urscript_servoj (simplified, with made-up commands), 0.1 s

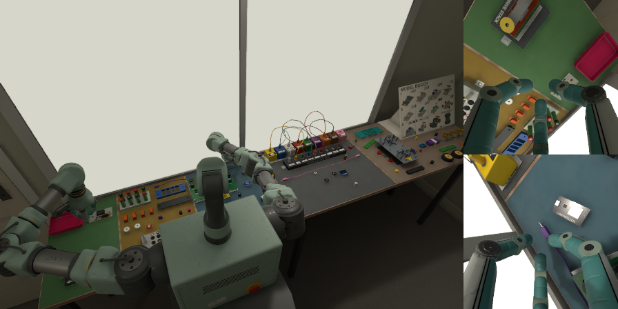R joints 69 14 -67 43 68 -113 -43, 678 -312 62, 14 -54 -83, -25 79 -56, 26, tips 0 -21 147, 18 10 147, -18 10 147. L joints 87 66 -82 106 122 -121 -30, 470 422 199, 6 16 -99, 34 93 17, 26, tips 0 21 147, 18 -10 146, -18 -10 147. Torso joints 427. Base. Camera -344 92 1099, 70 -25 -67, -36 -93 -2
right: servoj([1.1962, 0.2506, -1.1777, 0.7564, 1.1785, -1.9805, -0.7588])
right: rq_move(209)
right: set_thumb([0.000, -0.021, 0.147])
right: set_index([0.018, 0.010, 0.147])
right: set_middle([-0.018, 0.010, 0.147])
left: servoj([1.5196, 1.1465, -1.4378, 1.8434, 2.1307, -2.1166, -0.5163])
left: rq_move(208)
left: set_thumb([0.000, 0.021, 0.147])
left: set_index([0.018, -0.010, 0.146])
left: set_middle([-0.018, -0.010, 0.147])
set_torso([0.427])
set_base([0.000, 0.000, 0.0000])

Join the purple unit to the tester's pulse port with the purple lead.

right: servoj([1.1981, 0.2391, -1.1603, 0.7317, 1.1855, -1.9637, -0.7303])
